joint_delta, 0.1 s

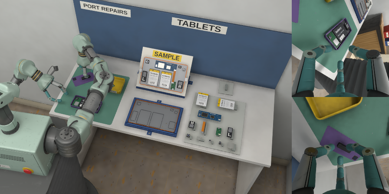R joints 85 13 -77 57 119 -119 -42, 628 -100 43, 0 0 -100, -59 81 0, 36, tips 0 -26 147, 22 13 147, -23 13 146. L joints 42 17 -30 109 -133 115 -74, 428 -25 68, -16 -78 -60, -12 -59 80, 50, tips 0 33 147, 29 -17 147, -29 -16 147. Torso joints 258. Base. Camera -597 -644 1499, 60 10 -79, 17 -99 0

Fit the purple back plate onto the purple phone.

R482502502501476521495499t500500500i500500500m500501500 L500500500500500500500499t500500500i500500500m501500500 B500500500
